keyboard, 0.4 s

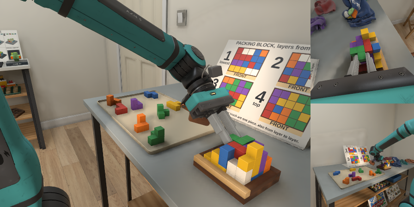R 175 243 423, 40 64 -65, -85 0 -53, 20. Camera 321, 0 35 94, 100 0 0

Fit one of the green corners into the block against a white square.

> f2 x20
